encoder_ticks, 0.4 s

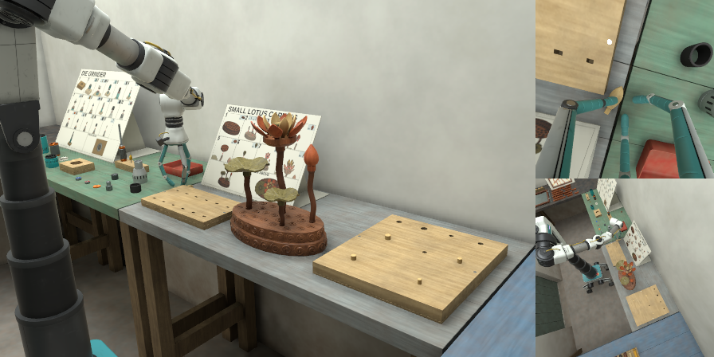R joints 59 -15 -82 29 -118 70 146, 542 198 18, 1 2 -100, 18 98 2, 33, tips 0 -22 199, 21 12 199, -20 12 199. Torso joints 487. Base. Camera -303 -1208 543, 63 71 -31, 74 -68 -4
2722,1882,1115,2378,703,2850,3714,33,0,-22,199,21,12,199,-20,12,199,487,0,0,2048

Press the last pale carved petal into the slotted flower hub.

2723,1870,1125,2330,707,2830,3677,37,0,-28,201,20,11,199,-20,12,199,487,0,0,2048
